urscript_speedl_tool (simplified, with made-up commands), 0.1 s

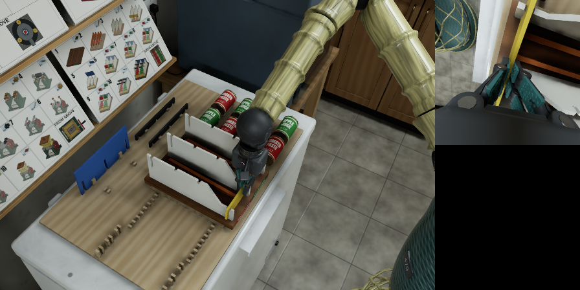R 116 953 695, 0 100 -1, -86 0 51, 5. Camera 1884, 3 75 66, 100 -4 0

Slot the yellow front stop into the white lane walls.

speedl(in_tool([-0.001, 0.000, 0.013, 0.00, 0.00, 0.00]), a=5)
rq_move(255)
